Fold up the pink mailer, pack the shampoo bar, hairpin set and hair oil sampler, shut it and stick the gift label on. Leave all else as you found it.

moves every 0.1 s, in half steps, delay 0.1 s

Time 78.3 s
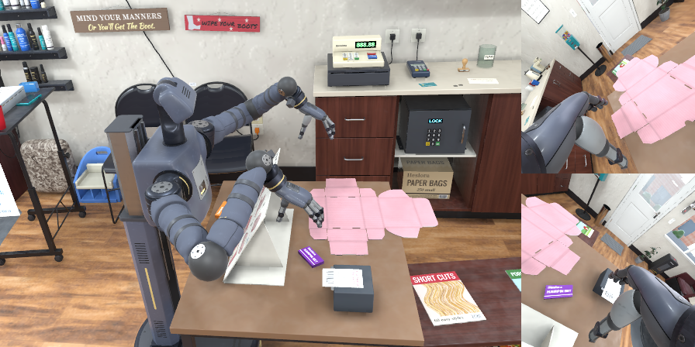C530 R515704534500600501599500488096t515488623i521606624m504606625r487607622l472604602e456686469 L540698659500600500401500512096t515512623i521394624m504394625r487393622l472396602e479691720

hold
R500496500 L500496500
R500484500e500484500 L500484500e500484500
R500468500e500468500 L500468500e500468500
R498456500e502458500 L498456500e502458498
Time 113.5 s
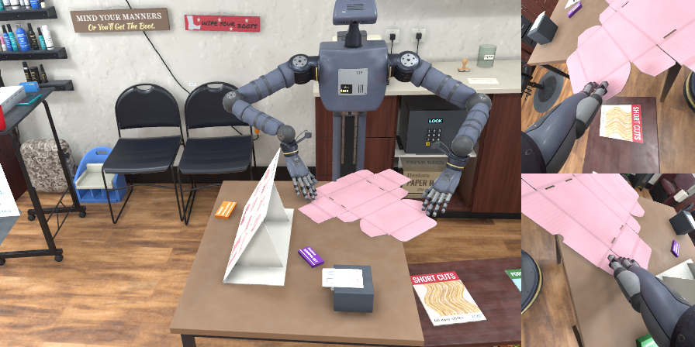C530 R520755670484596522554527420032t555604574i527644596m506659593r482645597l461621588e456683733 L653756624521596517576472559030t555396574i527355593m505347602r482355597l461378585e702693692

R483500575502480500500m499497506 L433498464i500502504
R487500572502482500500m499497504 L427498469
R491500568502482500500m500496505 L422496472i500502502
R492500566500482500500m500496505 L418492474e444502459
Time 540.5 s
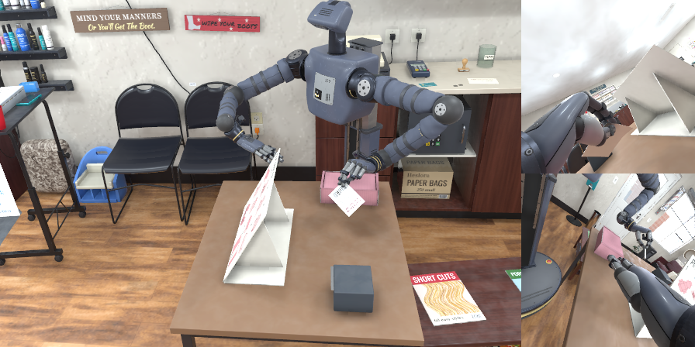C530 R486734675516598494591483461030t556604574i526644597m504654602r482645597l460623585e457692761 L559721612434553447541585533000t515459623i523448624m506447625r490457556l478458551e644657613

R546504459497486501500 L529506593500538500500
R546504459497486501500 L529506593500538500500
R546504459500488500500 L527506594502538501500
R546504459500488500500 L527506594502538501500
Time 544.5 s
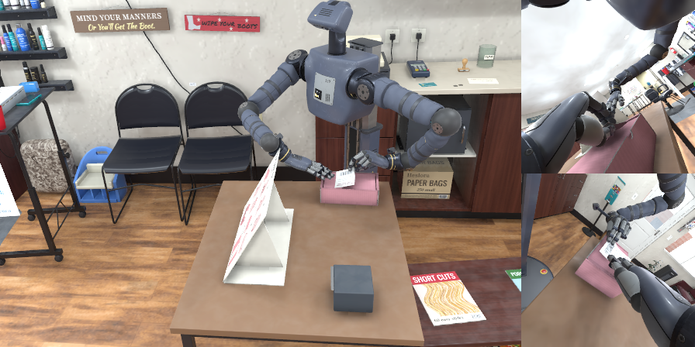C530 R532743651517599498597483483030t556604574i526644597m504654602r482645597l460623585e474698727 L574735657416553491553585506000t515459623i523448624m506448624r490457556l478458551e644670614

hold
hold
hold
R500508500 L499498504
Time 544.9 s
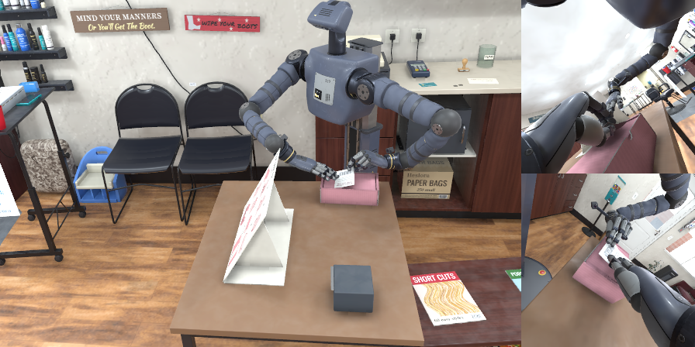C530 R534743651517598497597483483030t556604574i526644597m504654602r482645597l460623585e475698727 L574735657416553490553585506000t515459623i523448624m506448624r490457556l478458551e644671614

R500516500 L500498507
R502522501
R500522500
R500522500
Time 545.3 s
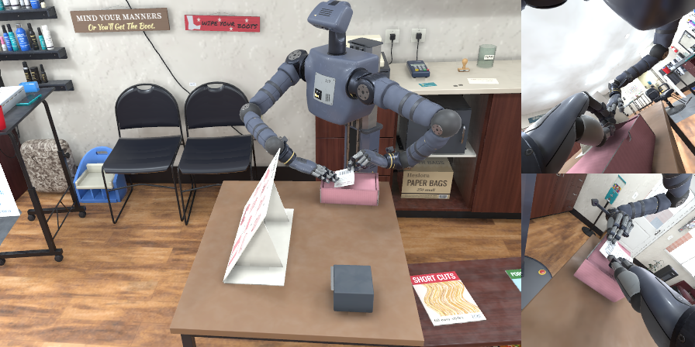C530 R534747651517598497597483483030t556604574i526644597m504654602r482645597l460623585e476700727 L574735658416553490553585506000t515459623i523448624m506448624r490457556l478458551e644671614

R500520500
R499514502
R499506502
hold
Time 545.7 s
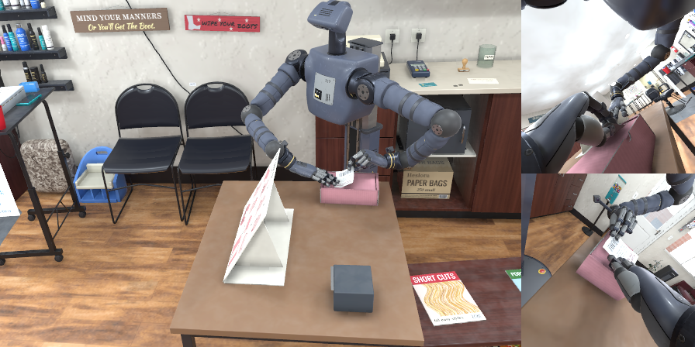C530 R534750651518598497597482483031t556604574i526644596m504656599r482646596l460623585e477702727 L574735658416553490553585506000t514459623i523448624m506448624r490457556l478458551e644671614

Rm500497503
Rm500497504 Lt500495498i500503499m500503499
Rm500496504 Lt500498500i500501500m500501500
Ri501499500m500496505 L500498500t500501500i500499500m500499500
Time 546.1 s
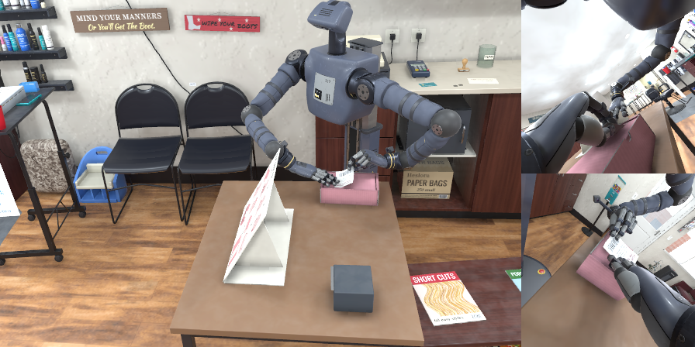C530 R534750651518598497597481483031t556604574i527644596m504655599r482646596l460623585e477702727 L574735658416553490553585506000t515460623i523448624m507448624r490457556l478458551e644671614

L500496500t500502500i500498500m500498500
Rm500495505 L500494500t500503500i500496500m500496500
Ri500500501m500495506r501499501 L504494501t500504500i500495500m500495500
Ri500501500m500495506 L511494502t501511500i500490500m500488500r500502504l500502504
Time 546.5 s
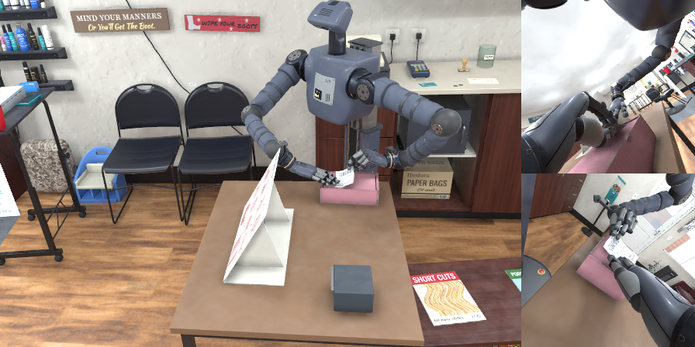C530 R534750651518598497597481483030t556604574i527643596m504655600r482646597l460623585e477702727 L574734658416553490553585506003t514463624i523445624m507445625r490457556l478458551e644670614

Ri499500501m500495506r500498501 L518494505t501513501i500491501r500501504l500501503
Rm500494506 L525492505t502512500i501493501m500492501r500502507l501502506
Rr500499501 L534490507i501496501
Rm499494506 L544488506t500499500r500500504l500500503
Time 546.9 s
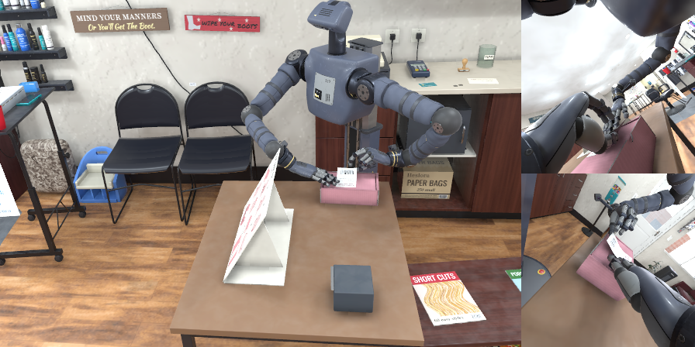C530 R534750651519598497597481483030t556604574i526644597m505654601r483644597l460623585e477702727 L578732659416553490553585506027t515477624i524435625m507434625r490459562l478460556e644668614

Rm499494507 L557482505t500496500i500499500r500500502l500500502
Rr500498502 L569474506r500500502l500500502
L574470502
Rm499493507 L576468499r500500501
